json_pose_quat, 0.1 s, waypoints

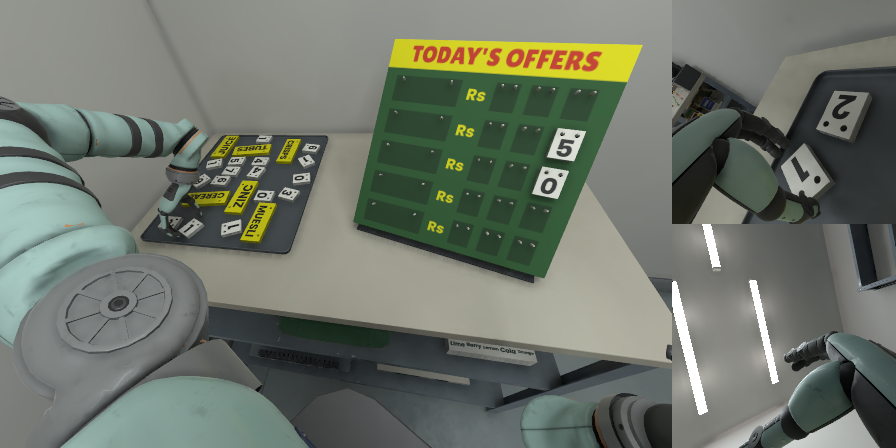R 289 -112 315, 15 44 88, 5 -90 44, 81, tips 13 -10 103, 18 89 104, 3 90 105. L 214 646 31, 0 0 -100, 100 7 0, 54, tips 12 -6 104, 18 -73 105, 3 -73 105. Base. Head 39 42. Camera 140 55 482, 46 47 -75, 62 -78 -10
{"right": {"position": [0.289, -0.112, 0.315], "rotation": [0.008, -0.077, -0.227, -0.971], "gripper": 0.081, "thumb": [0.013, -0.010, 0.103], "index": [0.018, 0.089, 0.104], "middle": [0.003, 0.090, 0.105]}, "left": {"position": [0.214, 0.646, 0.031], "rotation": [0.001, 0.684, 0.730, -0.001], "gripper": 0.054, "thumb": [0.012, -0.006, 0.104], "index": [0.018, -0.073, 0.105], "middle": [0.003, -0.073, 0.105]}, "base": [0.000, 0.000, 0.000], "head": [0.680, 0.733]}

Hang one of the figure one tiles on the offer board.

{"right": {"rotation": [0.006, -0.080, -0.228, -0.970]}, "left": {"position": [0.214, 0.646, 0.020], "rotation": [0.002, 0.689, 0.725, 0.002], "gripper": 0.056, "thumb": [0.012, -0.005, 0.104], "middle": [0.003, -0.074, 0.105]}, "base": [0.000, 0.000, -0.001], "head": [0.671, 0.733]}
